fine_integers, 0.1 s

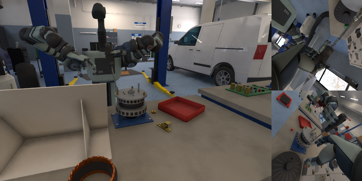R 485 -125 242, 9 19 -98, 41 89 21, 57, tips 13 5 105, 20 75 106, 5 74 106, -8 34 55. L 519 -16 335, 49 -87 -6, 83 44 34, 26, tips 13 -19 104, 17 -58 106, 3 -57 105, -11 -56 102. Base. Camera 1184 -108 384, -90 30 -33, 31 95 1
48534,-12464,24198,6622,30053,3221,5708,1265,478,10477,1967,7462,10552,538,7429,10570,-819,3358,5517,51914,-1619,33456,10758,12637,-5408,2596,1279,-1900,10411,1688,-5768,10566,317,-5745,10543,-1065,-5629,10162,0,0,0

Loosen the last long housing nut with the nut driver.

48211,-12387,24366,6612,30037,3222,5690,1260,477,10473,1962,7473,10553,541,7410,10568,-822,3368,5451,53035,-727,33514,10340,12990,-6335,1089,1258,-5080,9122,1691,-3669,9766,404,-4681,10092,-1010,-5210,10043,-4,3,-3
